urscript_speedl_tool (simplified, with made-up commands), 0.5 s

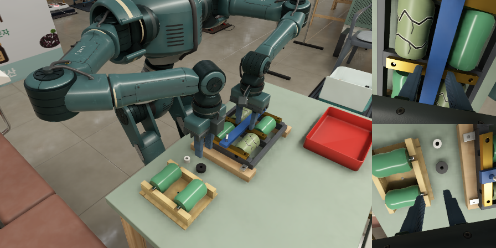R 45 472 489, -1 100 0, 65 1 76, 32. L 192 522 660, 0 100 0, -76 0 65, 40. Base. Camera 600, 0 62 78, 100 1 0

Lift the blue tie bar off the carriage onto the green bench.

right: speedl(in_tool([0.000, 0.000, 0.000, 0.00, 0.00, 0.00]), a=5)
right: rq_move(181)
left: speedl(in_tool([0.000, 0.000, 0.000, 0.00, 0.00, 0.00]), a=5)
left: rq_move(210)
set_base([0.000, 0.000, 0.000])
